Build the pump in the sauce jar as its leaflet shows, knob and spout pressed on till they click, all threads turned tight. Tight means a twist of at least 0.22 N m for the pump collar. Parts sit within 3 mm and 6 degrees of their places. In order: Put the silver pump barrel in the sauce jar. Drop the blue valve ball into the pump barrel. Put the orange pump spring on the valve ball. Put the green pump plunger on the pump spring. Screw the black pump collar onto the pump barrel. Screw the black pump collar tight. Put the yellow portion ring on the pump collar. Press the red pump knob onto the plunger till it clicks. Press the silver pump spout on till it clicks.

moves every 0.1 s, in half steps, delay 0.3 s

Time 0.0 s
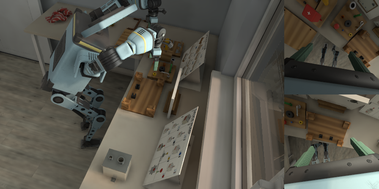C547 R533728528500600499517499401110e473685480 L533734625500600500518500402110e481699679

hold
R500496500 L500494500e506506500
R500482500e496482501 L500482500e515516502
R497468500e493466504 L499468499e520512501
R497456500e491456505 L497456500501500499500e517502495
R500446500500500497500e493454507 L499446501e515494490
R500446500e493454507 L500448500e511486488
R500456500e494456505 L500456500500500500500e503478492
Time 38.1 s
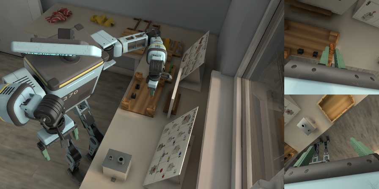C547 R439699364499600499432499427110e366653386 L530765492500600501472501404017e536715572

L455492374e521498358
L455494374e508494362
L452494374e494494361
L451496375e483496366
L449496376e472496372
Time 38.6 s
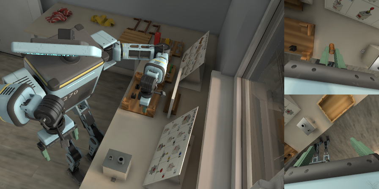C547 R439699364499600499432499427110e366653386 L518763457500600501473501404017e545715533

L449498376e461498374
L449498376e449496379
L448500378e439494386
L449506385e433498397
L454508394e429500408
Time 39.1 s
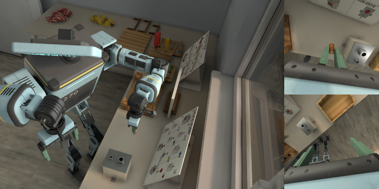C547 R439699364499600499432499427110e366654386 L504762423500600501473501404017e535714497

L463512413e435502427
L470514433
L484518458
L493520480
L499512493
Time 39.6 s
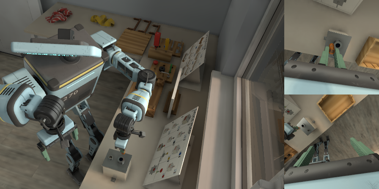C547 R439699364499600499432499427110e366653386 L493765400500600501473501404017e517714473

hold
hold
hold
hold
L500502500
L500504500
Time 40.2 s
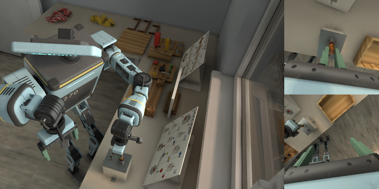C547 R439699364499600499432499427110e366653386 L492767397500600500472500404017e514715471

L500506500
L500508500
L500510500
L500508500
L500504500
hold
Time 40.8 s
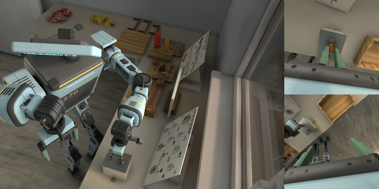C547 R439699364499600499432499427110e366653386 L492769397500600500472500404017e514716471

hold
L500518500
L500534500
L501536499
L501528499500500500516
L500516500
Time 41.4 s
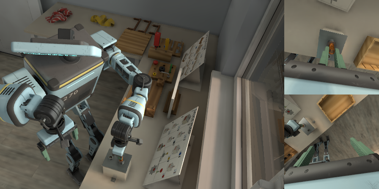C547 R439699364499600499432499427110e366653386 L492773398500600500472500404017e514719471

hold
hold
hold
hold
L502482506
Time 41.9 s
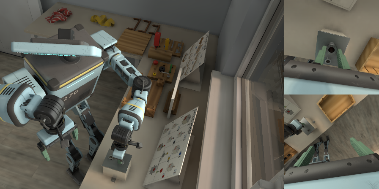C547 R439699364499600499432499427110e366653386 L492777397500600500472500404033e514721471

L509466519
L522460550e548476543
L536466583e569480569
L546474603e578488591
L548478615e575492602
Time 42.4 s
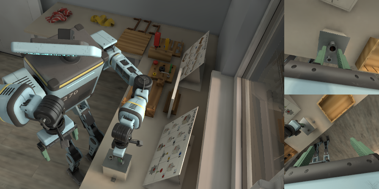C547 R439699364499600499432499427110e366654386 L493773400500600500472500404033e519718476

L549488619e567498612
L551488621e557496615
L548494621e547500619
L546496622e536500623
L548498623e526500629
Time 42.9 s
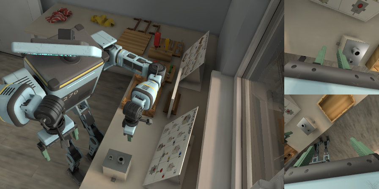C547 R439699364500600499432499427110e366654386 L506766430501600499472500404033e539716504

L546500622501500501496e515500634
L546502622
L546502622
L545504620
L545504620
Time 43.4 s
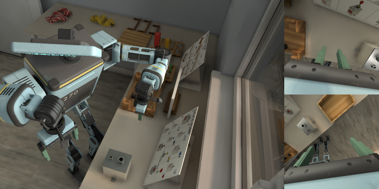C547 R439699364500600499432499427110e366653386 L519765463500600499472499404029e544716540

L545502620
L545502620
L545504620
L547502619501500499500
L547502619
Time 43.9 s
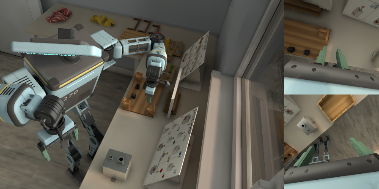C547 R439699364499600499432499427110e366653386 L533766500499600500472499404029e533715578

L547502619e418490583
L545504620e421496567
L547504619e426498555
L548504618e435494541
L549508619e444496533
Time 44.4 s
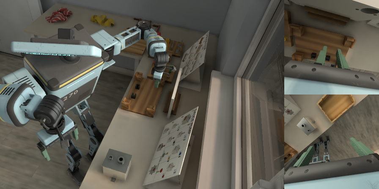C547 R439699364499600499432499427110e366654386 L546767533500600500472500404029e511713602

L551510618e453496525
L550512616e465496518
L550516616e481500509
L551516612e493500504
L549522606e500504500
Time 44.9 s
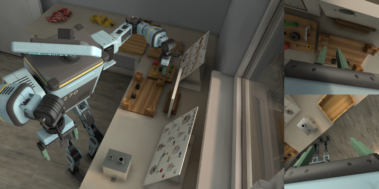C547 R439699364499600500432499427110e366654386 L560770566499600500472500404029e497712611

L547524595
L539526575
L529526557
L521524535
L510522518
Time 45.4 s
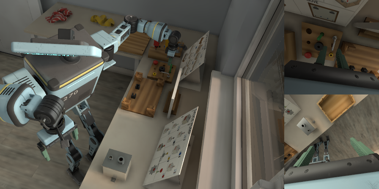C547 R439699364499600499432499427110e366654386 L572775594499600500472500404029e497712611

L505512506
hold
hold
hold
L499512499
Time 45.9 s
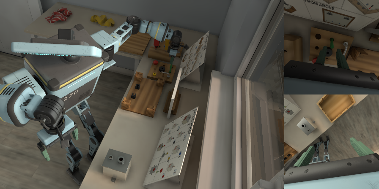C547 R439699364499600499432499427110e366654386 L575779600500600500472500404029e499712610

L500524497
L501530499
L501530499
L501524499
L500516500
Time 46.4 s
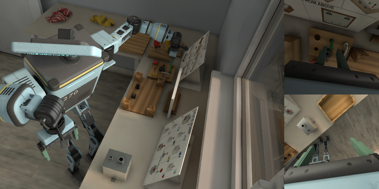C547 R439699364499600499432499427110e366654386 L575785599500600500472500404029e500713609

L499508501
hold
hold
L500500500500500500471
hold
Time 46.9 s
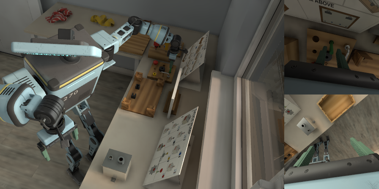C547 R439699364499600499432499427110e366654386 L575788599500600500472500404029e501713609

hold
hold
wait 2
L500478500
L500454497
L491434484e485496508
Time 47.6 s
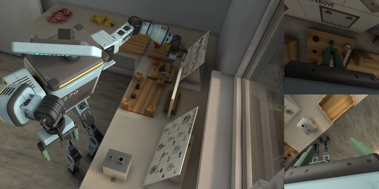C547 R439699364499600499432499427110e366654386 L575788599500600500472500404010e501713609

L481422463e480498510
L470420436e480496510
L460426413e487494506
L454440399e494498502
L450452392
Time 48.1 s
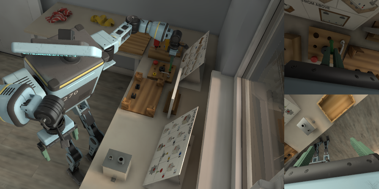C547 R439699364499600499432499427110e366653386 L571770591500600500472501404010e496712611

L450462386
L449472382
L451480381e539508481
L451486378
L452488379
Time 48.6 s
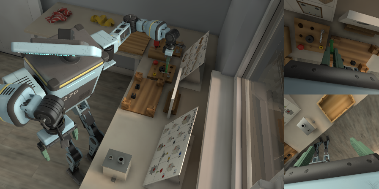C547 R439699364499600499432499427110e366653386 L559757565501600501472501404010e498710610

L451490381
L452486379
L454486378
L455488380
L455488382
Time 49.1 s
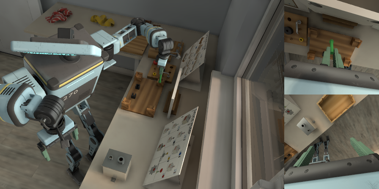C547 R439699364499600499432499427110e366653386 L546753532500600501472501404010e516711599

L455488382
L455486380
L455486380e557494372
L455486380e545488370
L455486382e531488366
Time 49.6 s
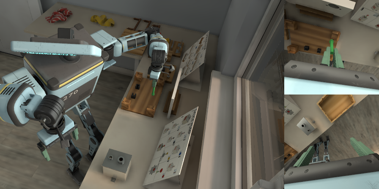C547 R439699364499600499432499427110e366653386 L533750499500600501472501404010e537713570

L455486382e518486369
L453488381e505480370
L453490381e493466378
L453492381e483470381
L453494381e472482378
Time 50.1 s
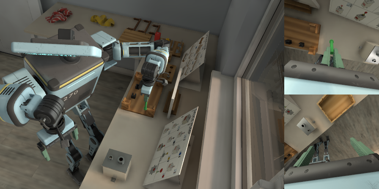C547 R439699364499600499432499427110e366653386 L519746462500600501472501404010e544709533

L452498379e463488383
L452500379
L451506381
L452512382
L456518392
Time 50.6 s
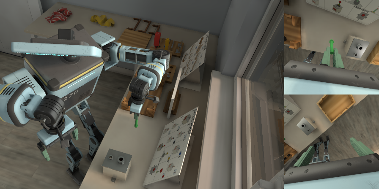C547 R439699364499600499432499427110e366653386 L507744432500600501473501404010e535703499

L460524404
L468530424e443510438
L478534445e457510458
L489532470e478514482
L497528487499500501500e493514493
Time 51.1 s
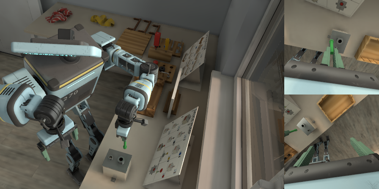C547 R439699364499600499432499427110e366654386 L493750402500600501473501404010e517705474

L500516497
hold
hold
hold
L503502500
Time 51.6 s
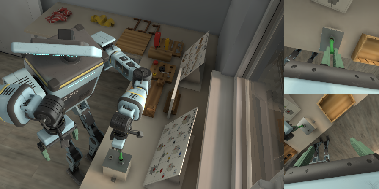C547 R439699364499600499432499427110e366654386 L491756397500600500472500404010e514707471

L504506499
L503512497
L501516499
L500526500
L500536500
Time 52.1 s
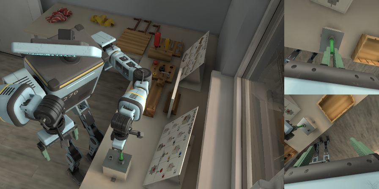C547 R439699364499600499432499427110e366654386 L492757397500600500472500404010e514708471

L500556500
L501562499
L501554499
L500542500
L500528500
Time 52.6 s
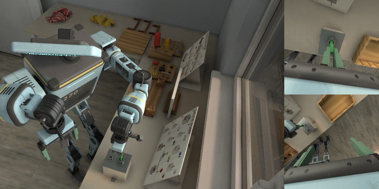C547 R439699364499600499432499427110e366654386 L492765397500600500472500404010e514713471

hold
hold
L501510499
L500502500
L500500500
L500500500500500500517
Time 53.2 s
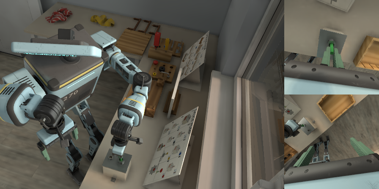C547 R439699364499600499432499427110e366654386 L492769397500600500472500404010e515715471

hold
hold
hold
hold
hold
